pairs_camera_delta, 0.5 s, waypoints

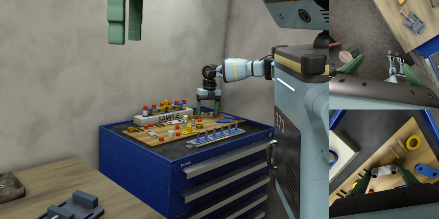R 212 17 1625, -6 96 26, 97 -1 24, 80. L -56 -113 484, -5 96 26, 11 -25 96, 110. Base. Camera 1418, 6 -96 -26

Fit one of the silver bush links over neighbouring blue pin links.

R: position x=+0 y=-8 z=-2 grip=-25 | L: position x=+1 y=+0 z=-1 rotation rx=+0.1 ry=-0.1 rz=+0.1 | base forward=+0 left=+0 turn_left=+0.0
